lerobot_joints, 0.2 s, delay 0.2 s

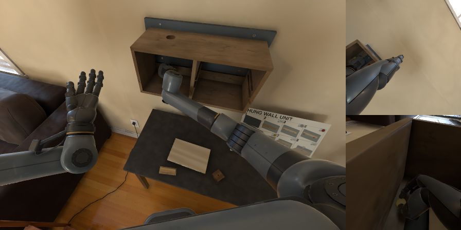R joints 43 18 -44 66 -21 -43 0, 786 -107 404, 69 -58 -44, 65 76 4, 5, tips 16 32 122, 25 61 124, 6 45 63, -14 42 57. L joints 54 86 -93 135 -65 -85 -51, 474 205 653, 44 -3 90, -90 6 44, 28, tips 58 -103 74, 33 -143 97, 6 -153 101, -22 -144 97. Torso joints 762. Base. Head -9 52. Camera 123 -10 870, 61 -10 -78, -15 -99 0
{"right_j1.pos": 43.4, "right_j2.pos": 18.4, "right_j3.pos": -43.9, "right_j4.pos": 66.4, "right_j5.pos": -21.3, "right_j6.pos": -42.9, "right_j7.pos": 0.0, "right_grip.pos": 5, "right_thumb_x.pos": 16.1, "right_thumb_y.pos": 32.0, "right_thumb_z.pos": 122.2, "right_index_x.pos": 24.8, "right_index_y.pos": 61.3, "right_index_z.pos": 124.4, "right_middle_x.pos": 5.6, "right_middle_y.pos": 45.1, "right_middle_z.pos": 63.3, "right_ring_x.pos": -13.5, "right_ring_y.pos": 42.4, "right_ring_z.pos": 57.0, "left_j1.pos": 54.1, "left_j2.pos": 85.5, "left_j3.pos": -92.6, "left_j4.pos": 134.6, "left_j5.pos": -65.1, "left_j6.pos": -85.4, "left_j7.pos": -51.1, "left_grip.pos": 29, "left_thumb_x.pos": 58.4, "left_thumb_y.pos": -103.3, "left_thumb_z.pos": 73.7, "left_index_x.pos": 33.3, "left_index_y.pos": -142.7, "left_index_z.pos": 96.6, "left_middle_x.pos": 5.6, "left_middle_y.pos": -153.0, "left_middle_z.pos": 101.3, "left_ring_x.pos": -21.8, "left_ring_y.pos": -143.9, "left_ring_z.pos": 96.8, "t1.pos": 761.6, "forward.pos": 0.0, "left.pos": 0.0, "turn_left.pos": 0.0, "pan.pos": -8.7, "tilt.pos": 51.7}

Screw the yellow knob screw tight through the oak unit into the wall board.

{"right_j1.pos": 43.4, "right_j2.pos": 18.6, "right_j3.pos": -43.3, "right_j4.pos": 65.5, "right_j5.pos": -22.1, "right_j6.pos": -41.0, "right_j7.pos": 1.1, "right_grip.pos": 0, "right_thumb_x.pos": 20.9, "right_thumb_y.pos": 58.2, "right_thumb_z.pos": 111.0, "right_index_x.pos": 22.8, "right_index_y.pos": 32.6, "right_index_z.pos": 110.2, "right_middle_x.pos": 5.6, "right_middle_y.pos": 45.2, "right_middle_z.pos": 63.2, "right_ring_x.pos": -13.3, "right_ring_y.pos": 41.7, "right_ring_z.pos": 57.2, "left_j1.pos": 54.2, "left_j2.pos": 84.9, "left_j3.pos": -92.6, "left_j4.pos": 134.3, "left_j5.pos": -64.9, "left_j6.pos": -85.3, "left_j7.pos": -51.4, "left_grip.pos": 29, "left_thumb_x.pos": 58.1, "left_thumb_y.pos": -103.7, "left_thumb_z.pos": 73.8, "left_index_x.pos": 32.8, "left_index_y.pos": -141.9, "left_index_z.pos": 97.4, "left_middle_x.pos": 5.6, "left_middle_y.pos": -152.8, "left_middle_z.pos": 101.5, "left_ring_x.pos": -21.7, "left_ring_y.pos": -144.1, "left_ring_z.pos": 97.1, "t1.pos": 761.8, "forward.pos": -0.2, "left.pos": 0.0, "turn_left.pos": 0.0, "pan.pos": -8.7, "tilt.pos": 51.7}
